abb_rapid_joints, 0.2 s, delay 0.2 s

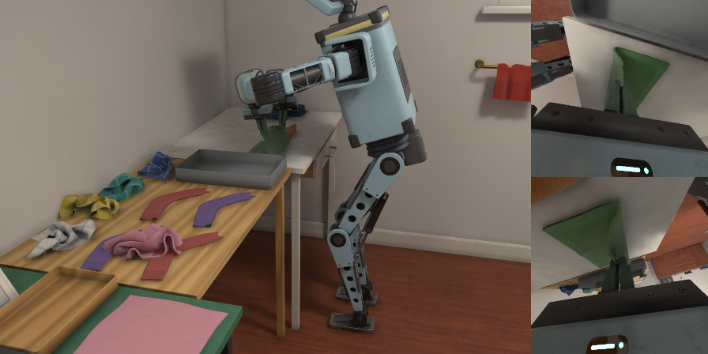R joints 71 46 -76 120 82 -52 -24, 357 -52 880, -8 68 -73, -99 1 11, 5. L joints 97 56 -93 121 92 -71 -26, 369 184 907, -14 -28 -95, 99 -2 -15, 3. Torso joints 460. Base. Camera -235 2115 1489, 28 -89 -36, -96 -29 -2
T_ROB_R: MoveAbsJ [71.0,46.5,-75.7,120.2,82.4,-52.2,-24.2], vmax, fine, tool0;
T_ROB_R: g_MoveTo 4.6;
T_ROB_L: MoveAbsJ [97.4,55.6,-92.8,121.3,91.9,-71.4,-26.4], vmax, fine, tool0;
T_ROB_L: g_MoveTo 2.8;
Set_torso [459.8];
Set_base [0.0,0.0,0.0];

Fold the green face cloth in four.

T_ROB_R: MoveAbsJ [72.6,42.5,-75.7,112.1,88.7,-56.6,-27.6], vmax, fine, tool0;
T_ROB_R: g_MoveTo 1.8;
T_ROB_L: MoveAbsJ [96.8,49.8,-93.6,108.9,98.0,-75.2,-32.8], vmax, fine, tool0;
T_ROB_L: g_MoveTo 0.5;
